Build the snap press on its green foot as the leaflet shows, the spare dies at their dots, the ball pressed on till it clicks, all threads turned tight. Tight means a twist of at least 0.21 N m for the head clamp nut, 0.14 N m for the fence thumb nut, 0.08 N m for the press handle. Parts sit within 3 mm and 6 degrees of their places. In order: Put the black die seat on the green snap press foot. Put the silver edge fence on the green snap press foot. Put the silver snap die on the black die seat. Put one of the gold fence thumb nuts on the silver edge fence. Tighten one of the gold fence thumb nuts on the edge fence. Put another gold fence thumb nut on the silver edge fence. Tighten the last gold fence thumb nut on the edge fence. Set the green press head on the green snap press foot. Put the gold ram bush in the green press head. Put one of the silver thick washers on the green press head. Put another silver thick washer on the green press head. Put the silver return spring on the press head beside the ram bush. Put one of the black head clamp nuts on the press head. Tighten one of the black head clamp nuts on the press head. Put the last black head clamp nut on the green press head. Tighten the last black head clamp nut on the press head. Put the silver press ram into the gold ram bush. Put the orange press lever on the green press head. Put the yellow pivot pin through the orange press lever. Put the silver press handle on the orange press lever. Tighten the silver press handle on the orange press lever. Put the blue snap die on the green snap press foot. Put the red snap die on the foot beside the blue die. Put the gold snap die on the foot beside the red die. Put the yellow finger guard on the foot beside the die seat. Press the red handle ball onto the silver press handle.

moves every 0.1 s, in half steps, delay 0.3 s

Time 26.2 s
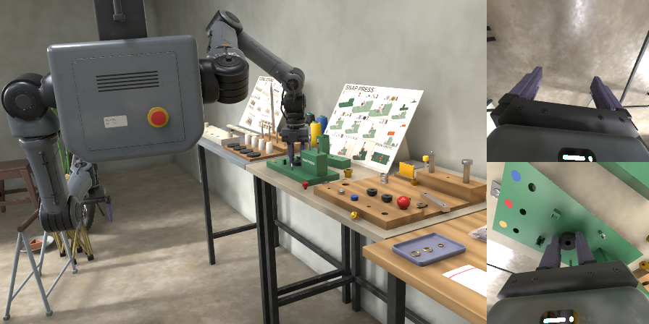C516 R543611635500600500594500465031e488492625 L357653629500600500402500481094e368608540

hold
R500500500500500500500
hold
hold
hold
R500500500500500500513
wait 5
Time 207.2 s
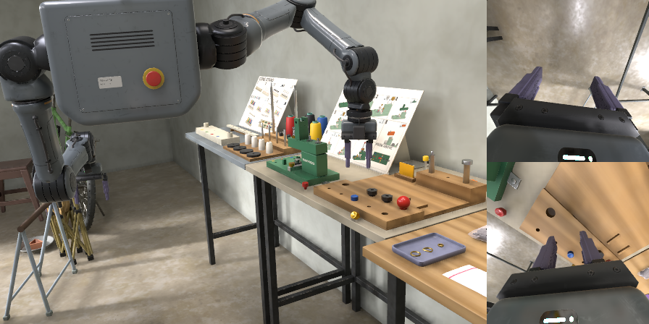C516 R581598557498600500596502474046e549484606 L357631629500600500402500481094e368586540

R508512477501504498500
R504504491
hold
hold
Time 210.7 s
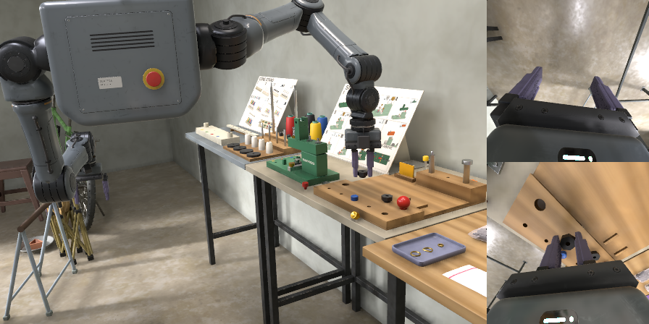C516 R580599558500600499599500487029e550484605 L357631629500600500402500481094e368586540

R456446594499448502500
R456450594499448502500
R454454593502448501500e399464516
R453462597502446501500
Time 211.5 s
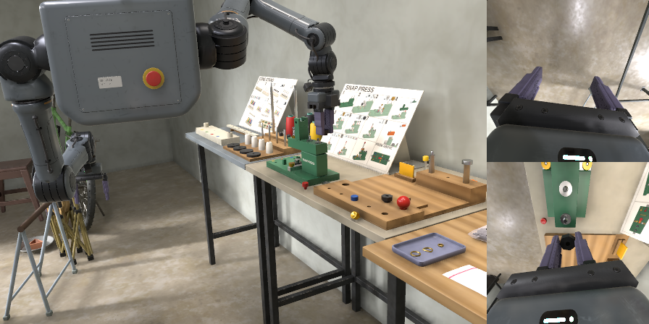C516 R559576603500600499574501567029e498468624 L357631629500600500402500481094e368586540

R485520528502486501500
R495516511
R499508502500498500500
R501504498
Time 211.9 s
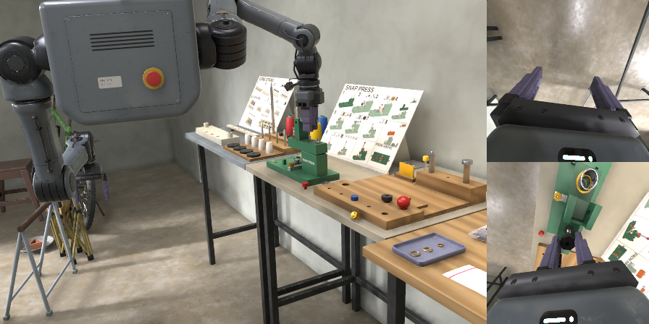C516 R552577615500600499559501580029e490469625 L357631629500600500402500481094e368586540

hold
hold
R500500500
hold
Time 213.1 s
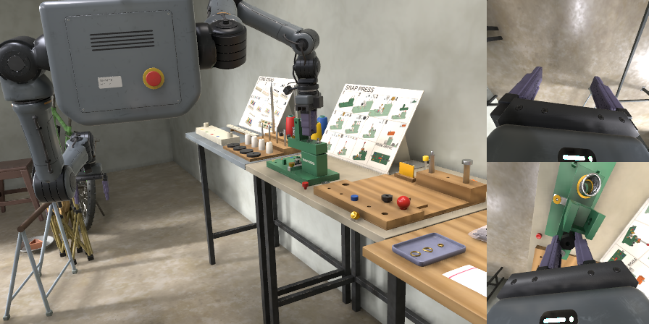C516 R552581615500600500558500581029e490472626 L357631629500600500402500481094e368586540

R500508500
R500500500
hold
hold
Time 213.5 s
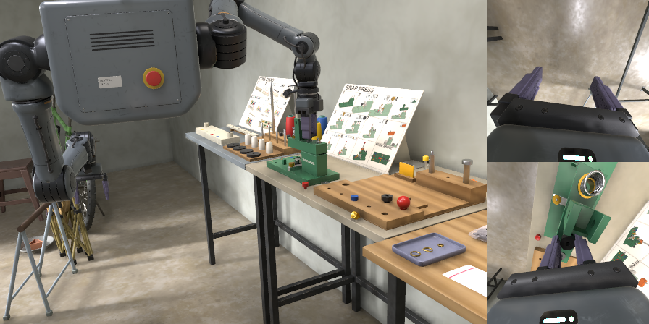C516 R552583615500600501558500581029e491473626 L357631629500600500402500481094e368586540

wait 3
R498500499500504500500
R498500499500524500500
R498500499500548500500
R498500499499572502500
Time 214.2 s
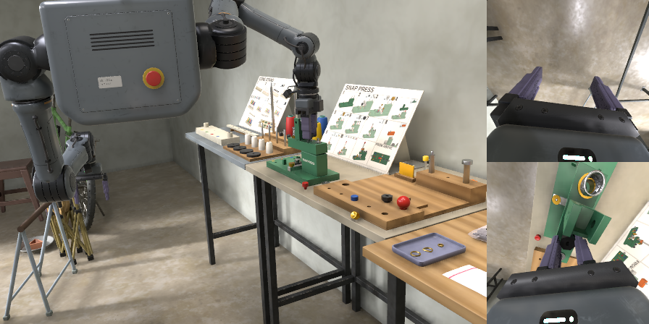C516 R552583615500600501559499581029e491473626 L357631629500600500402500481094e368586540

R498500499499590502500
R498500499500598500500e514474489
R498500499500598500500
R498500499499598502500
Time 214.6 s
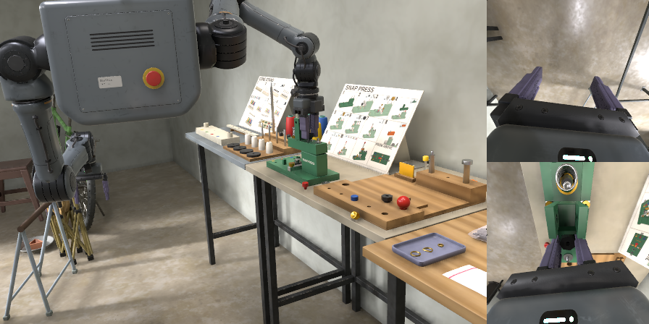C516 R552583615500600500587500549029e492471625 L357631629500600500402500481094e368586540

R498500499499594502500
R498500499499572502500e514480489
R498500499500546500500
R498500499500534500500
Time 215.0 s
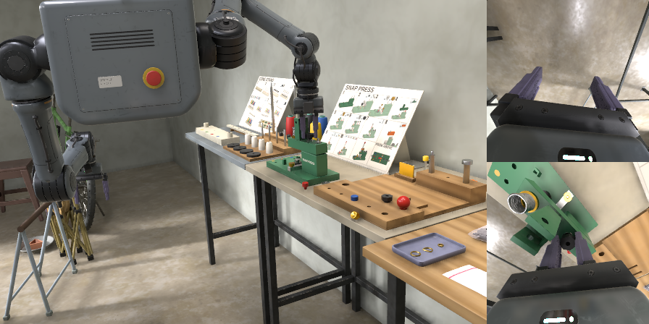C516 R552583615500600500595500467029e495465623 L357631629500600500402500481094e368586540

R498500499499532502500
R498500499499532502500
R498500499500538500500
R498500499500562500500
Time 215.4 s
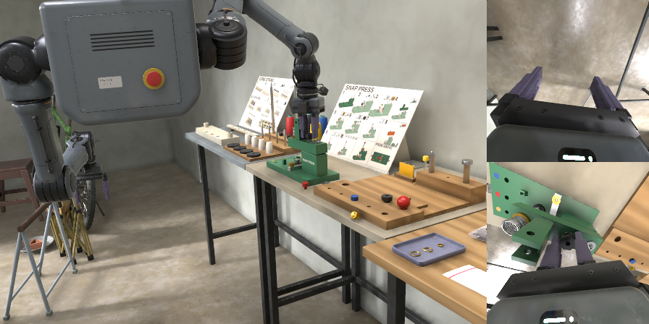C516 R552583615501600500582500442029e496463621 L357631629500600500402500481094e368586540

R498500499501586503500e522478486
R498500499501596503500
R498500499500598500500
R498500499500598500500e523478484
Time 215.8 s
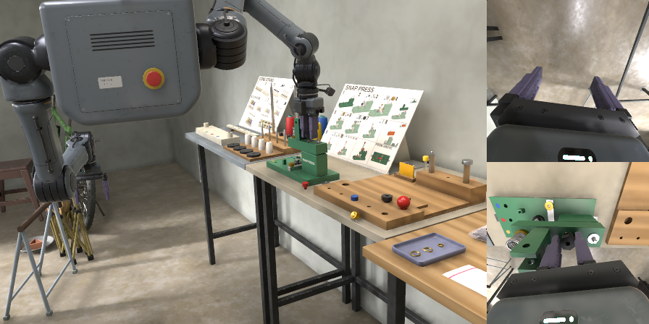C516 R552583615500600500544500410029e499460620 L357631629500600500402500481094e368586540

R498500499500598500500
R499500497500600500500
R499500497500600500500
R499500497500600500500
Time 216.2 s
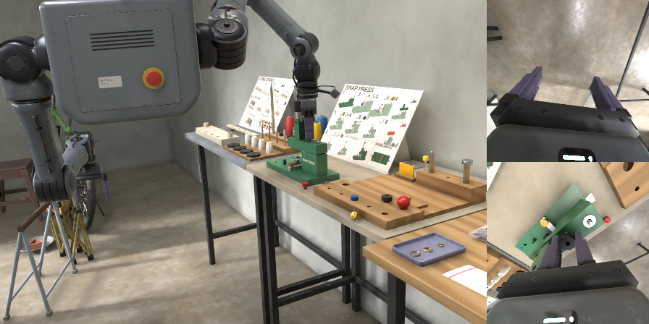C516 R552583615500600500470500405029e503455616 L357631629500600500402500481094e368586540

R499500497500600500500e525480478
R499500497500598500500
R499500497500594500500
R499500497500580500500
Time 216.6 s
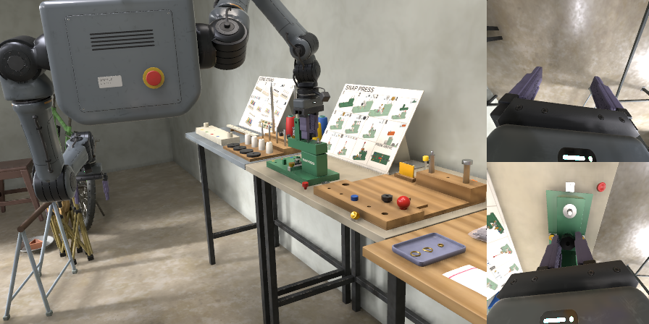C516 R552583615500600500412500453029e508452612 L357631630500600500402500481094e368586540

R499500497500560500515
R499500497500532500500
R499500497500510500500
hold
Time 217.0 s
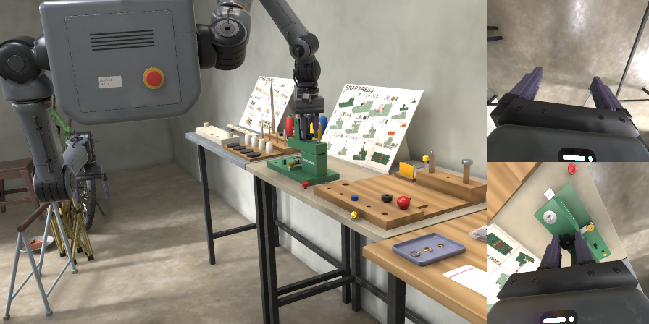C516 R552583615500600500401500512029e512449609 L357631630500600500402500481094e368586540

hold
hold
R500498500500496500500
R500494500500474500500
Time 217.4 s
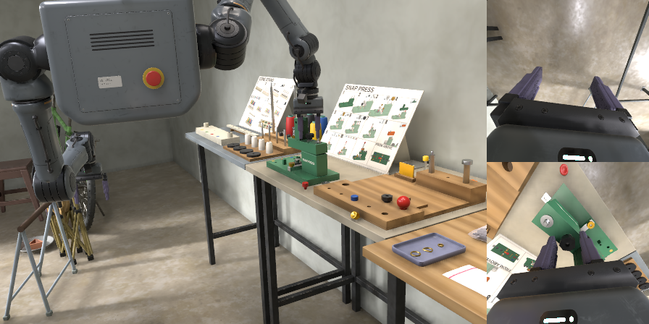C516 R552583615500600500401500516044e512449609 L357631629500600500402500481094e368586540

R500490500500448500500
R500486500500422500500e481500504
R500482500500402500500
R502478495500394500500
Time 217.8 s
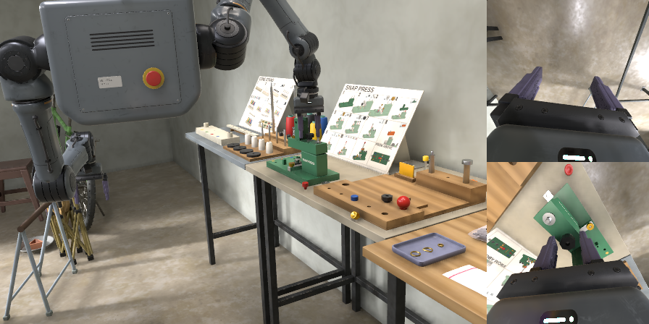C516 R552582615500600500400500496044e510449610 L357631629500600500402500481094e368586540

R504476491500394500500
R504480491500394500500
R503484493500392500500e483506508
R502492495499392502500e487510510
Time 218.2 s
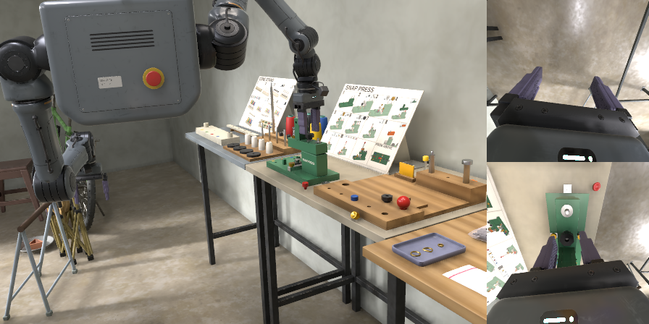C516 R552577614500600500432500426044e503449611 L357631629500600500402500481094e368586540

R503498499499394502500e487516514
R500500500500394500500
R500498500502392501500
R500500500502392501500
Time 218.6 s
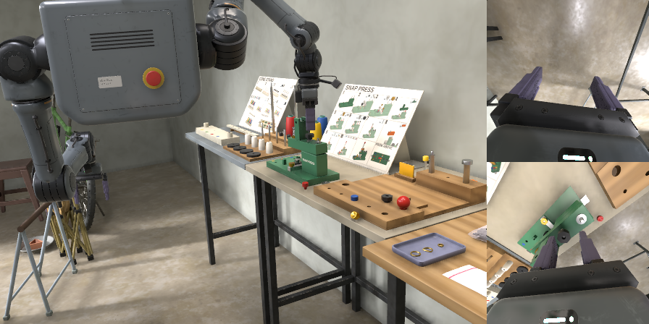C516 R553575613500600499509499400044e500452614 L357631629500600500402500481094e368586540

R500500500500394500500e487520514
R500502500500394500500
R498506504500392500500
R497512507500392500500e488528517
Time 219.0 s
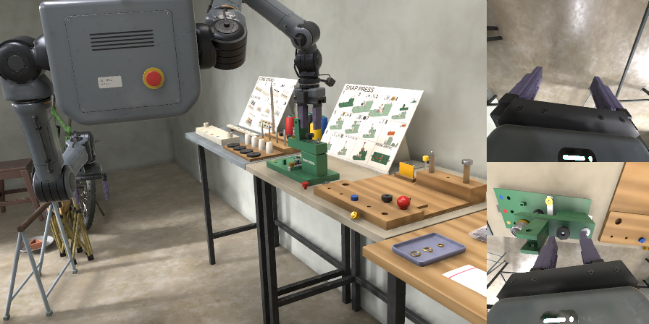C516 R553575613500600500579500439044e496456618 L357631629500600500402500481094e368586540

R496516509500394500500e494530515
R497518507500400500500e493532516
R497520507500406500500e491532516
R498518505502416501500
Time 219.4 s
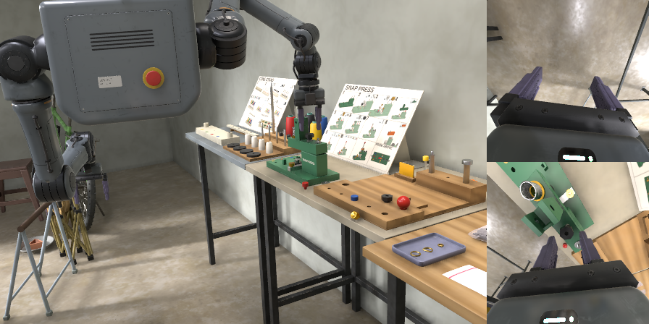C516 R552577614500600500598500518044e493463621 L357631629500600500402500481094e368586540

R499516502501426503500
R503514499500442500500
R500510500500458500460
R498504499500476500460
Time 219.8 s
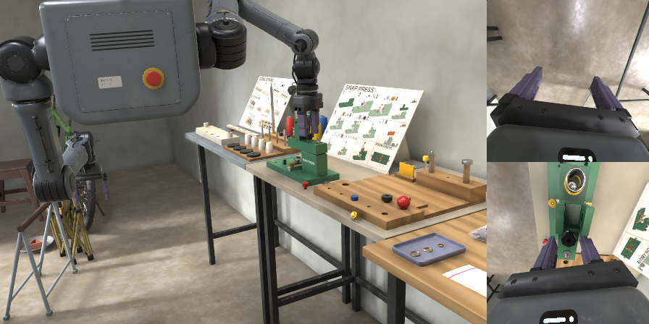C516 R552581615500600500567500574044e492469625 L357631629500600500402500481094e368586540

R500502500500492500460
hold
R501500498500502500471
R499500497
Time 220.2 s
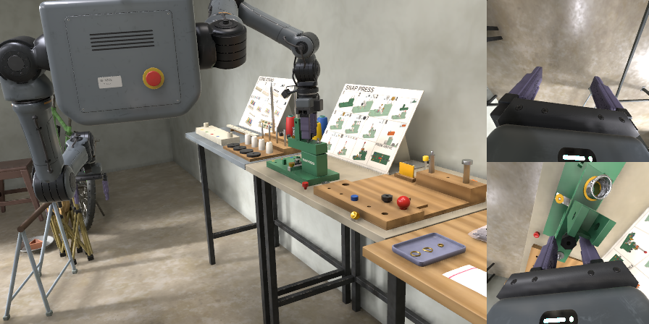C516 R552583615500600500550500587029e491472626 L357631629500600500402500481094e368586540

hold
hold
R499500497500524500500
R499500497500552500500e510484493
R499500497500576500500
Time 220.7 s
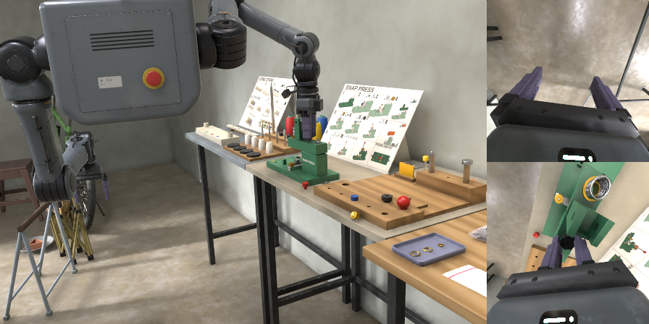C516 R552583615500600500550500586027e491472626 L357631630500600500402500481094e368586540

R499500497500594500500
R499500497500600500500
R499500497500602500500e516474488
R499500497500604500500
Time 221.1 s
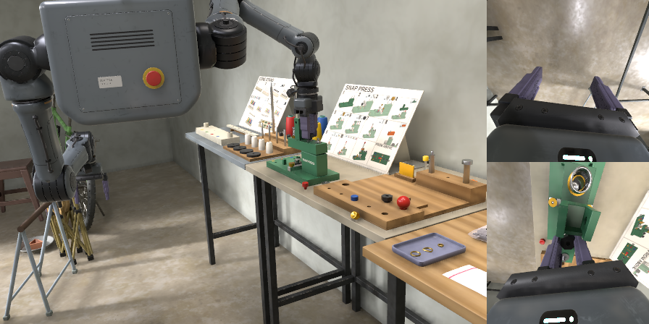C516 R552583615500600500583500556027e493469624 L357631630500600500402500481094e368586540

R497500497500604500500
R497500497500602500500e518476484
R497500497500602500500
R497500497500604500500
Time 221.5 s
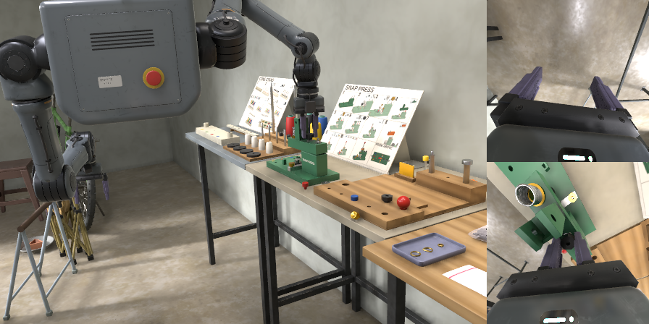C516 R552583615500600500598500482027e496464622 L357631630500600500402500481094e368586540

R497500497500604500500
R497500497499602502500e521476483
R497500497499602502500
R497500497498604499500
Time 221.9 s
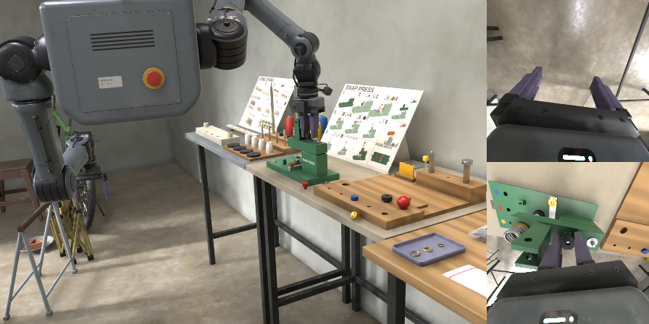C516 R552583615500600500565500424027e499460619 L357631630500600500402500481094e368586540

R497500497499604502500e523476482
R497500497499602502500
R497500497499602502500
R497500497500604500500e525480478
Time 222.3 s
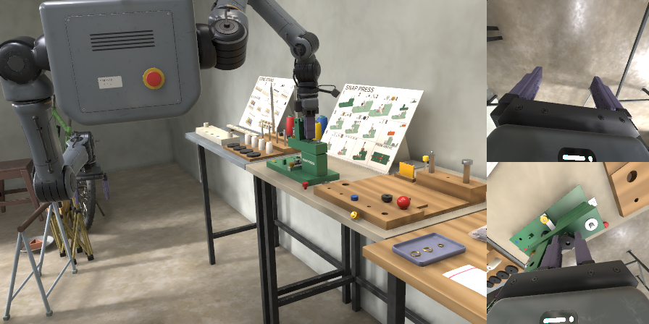C516 R552583615500600500483500402027e505454615 L357631629500600500402500481094e368586540

R497500497500602500500
R497500497499602502500
R497500497499600502500
R497500497500584500500
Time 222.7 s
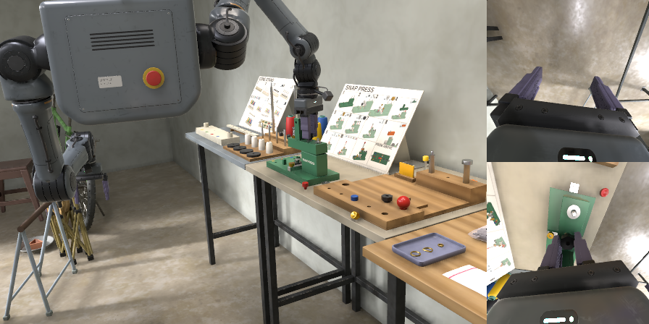C516 R552583615500600500418500443027e509450611 L357631630500600500402500481094e368586540

R499500497500562500517e519490482
R499500497499534502500
hold
hold
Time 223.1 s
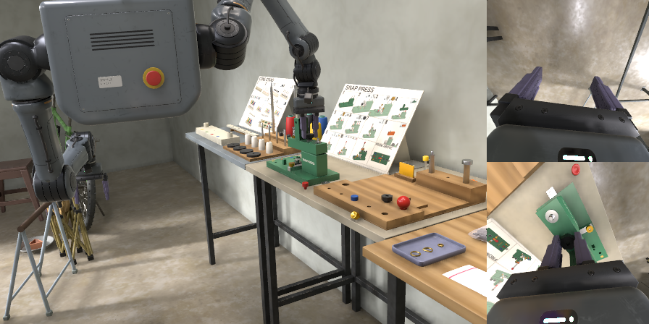C516 R552583615500600500400500507027e514448607 L357631630500600500402500481094e368586540

hold
R500500500500500500500
R500500500500496500500
R500496500500474500500
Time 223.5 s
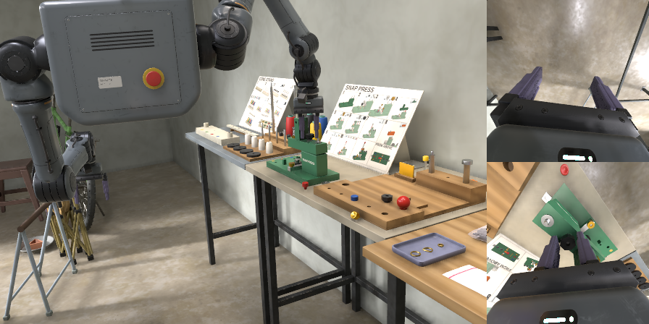C516 R552583615500600500401500516044e514447607 L357631629500600500402500481094e368586540

R500490500500448500500
R500484500500422500500
R500480500500404500500
R502478496500396500500e473498508
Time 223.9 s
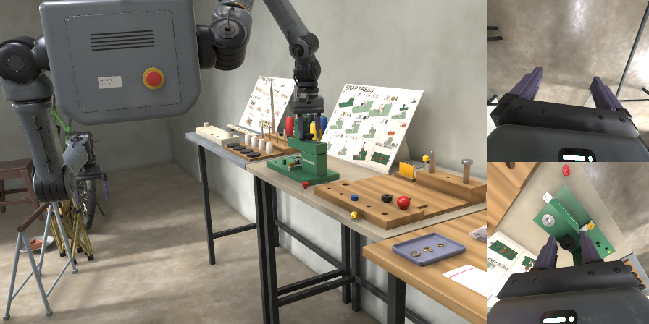C516 R552582615500600500400500502044e512447608 L357631629500600500402500481094e368586540

R504478491500394500500
R507480490502392501500
R504484491499392502500
R502492495500394500500
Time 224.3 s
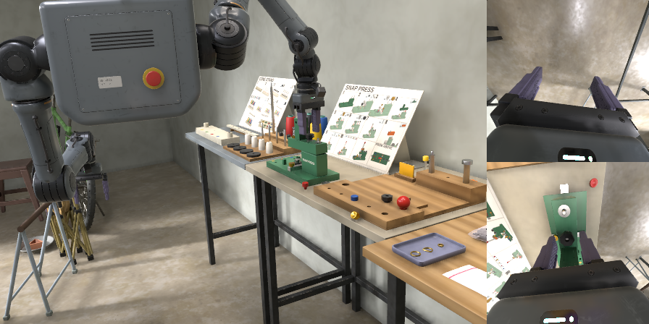C516 R552578614500600500425500434044e505447610 L357631629500600500402500481094e368586540

R500498500500394500500e484514512
R500500500500392500500
R500500500500392500500
R500500500500394500500
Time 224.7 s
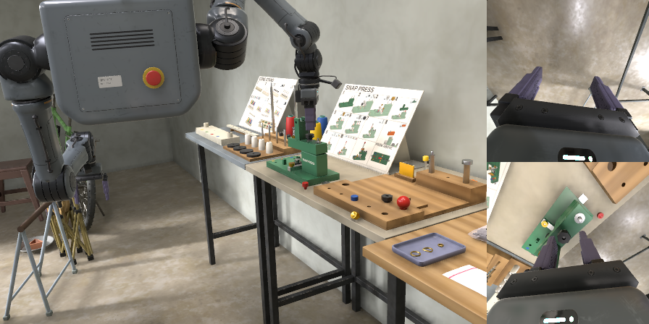C516 R553575613500600500498500400044e501450613 L357631629500600500402500481094e368586540

R500500500499394502500e489518515
R499502502501394503500
R499506502502392501500
R498512505500392500500e486528518
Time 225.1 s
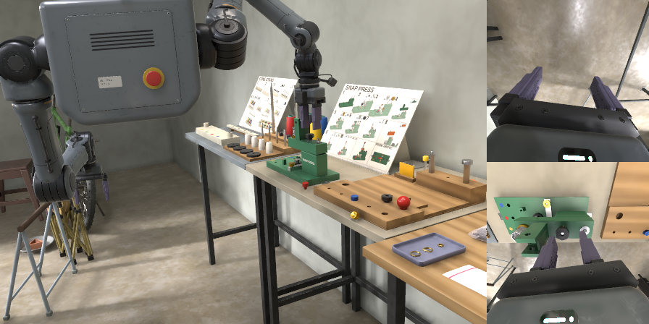C516 R553575613500600499573500431044e497455616 L357631629500600500402500481094e368586540

R496518509500394500500e488530517
R496520509502400501500e490532517
R497518507500406500500e493532516
R498518504500416500500
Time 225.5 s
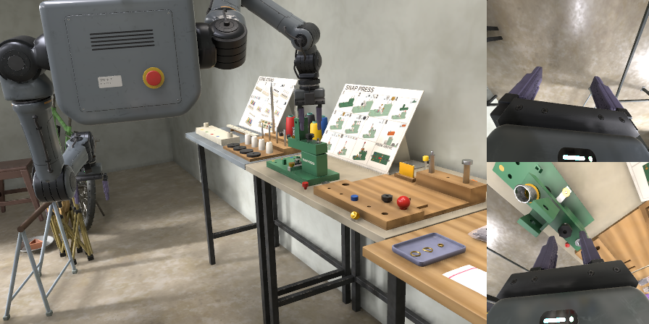C516 R552577614500600499600500508044e494461620 L357631629500600500402500481094e368586540

R499518502500426500500
R500514500500440500500
R500508500500458500460
R500504500500478500460
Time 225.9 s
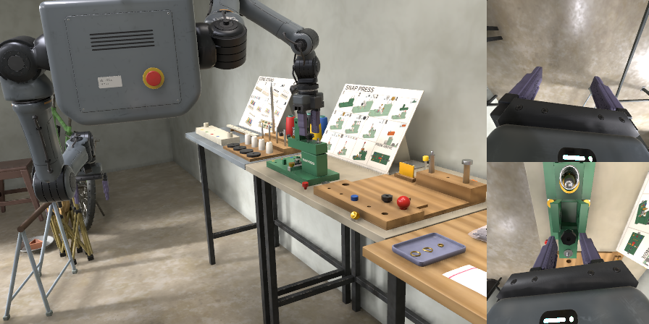C516 R552581615500600499572500570044e492468624 L357631629500600500402500481094e368586540

R500502500500492500460
hold
hold
R498500499499502502468
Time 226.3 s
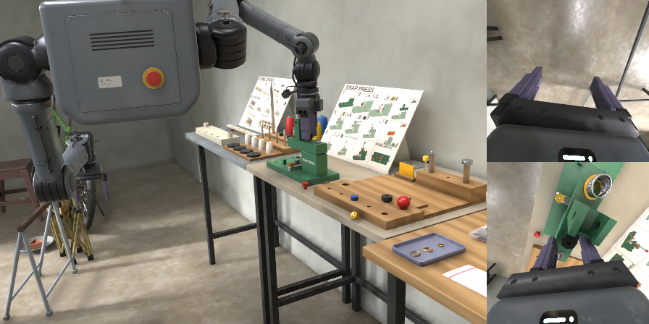C516 R552583615500600499550500586044e492471625 L357631629500600500402500481094e368586540

R497500497
hold
hold
hold
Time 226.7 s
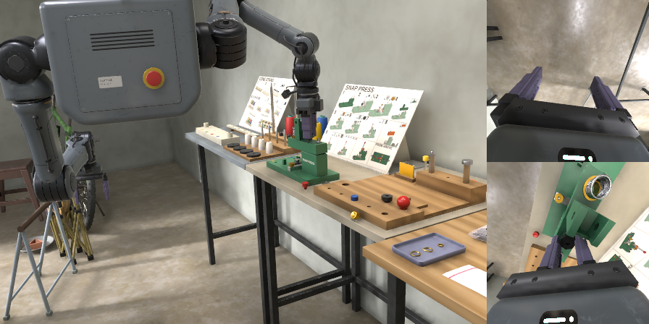C516 R552583615500600500550500586029e492471625 L357631630500600500402500481094e368586540

R497500497499524502500
R497500497499552502500e512482492
R497500497499576502500
R497500497500594500500
R497500497500602500500
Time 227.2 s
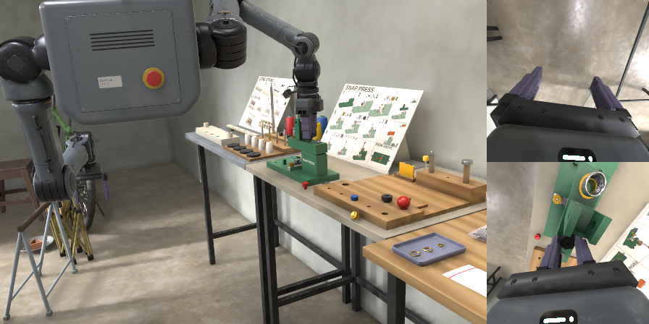C516 R552583615500600500566500576029e493469624 L357631630500600500402500481094e368586540

R497500497499602502500e520472485
R497500497499602502500
R497500497500604500500
R497500497500604500500
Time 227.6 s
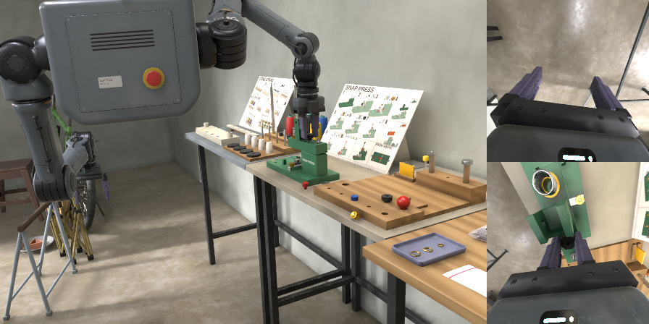C516 R552583615500600500599500512029e496464622 L357631630500600500402500481094e368586540

R497500497499604502500e523474484
R497500497499604502500
R497500497500602500500
R497500497500602500500e522476481
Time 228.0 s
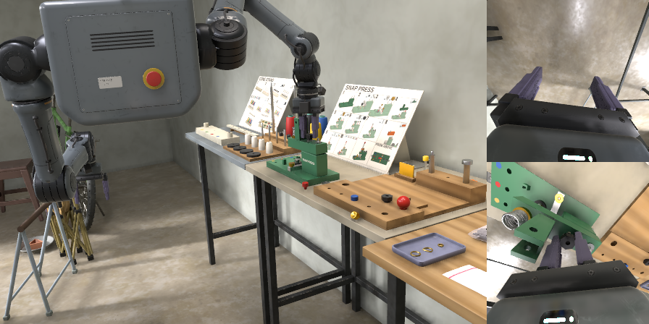C516 R552583615500600500578500438029e500459619 L357631630500600500402500481094e368586540

R498500495499604502500
R498500495499604502500
R498500495499604502500
R498500495499602502500e525480478
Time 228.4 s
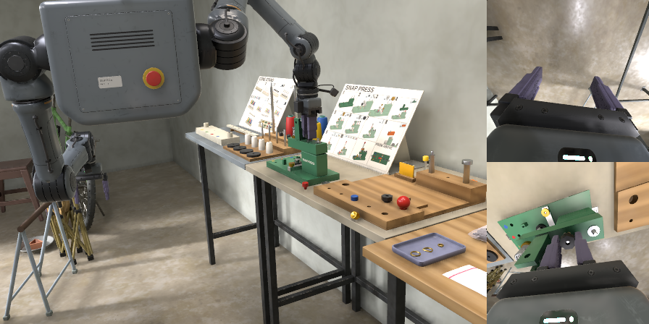C516 R552583615500600500512500401029e504455616 L357631630500600500402500481094e368586540

R498500495500602500500
R498500495499604502500
R498500495499604502500e529482478
R498500495497604501500
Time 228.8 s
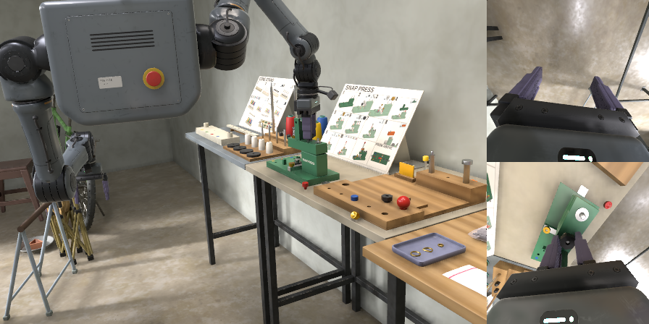C516 R552583615500600500439500421029e509451612 L357631630500600500402500481094e368586540

R498500495497600501500
R498500495499584502500
R498500495499564502515
R496500494497534501500
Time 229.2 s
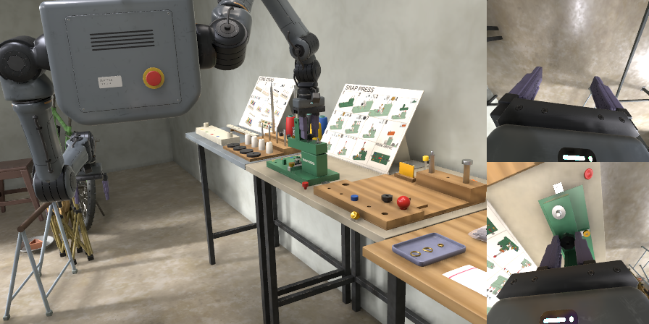C516 R552583615500600500401500486029e514448607 L357631630500600500402500481094e368586540

R496500494497512501500
hold
hold
hold
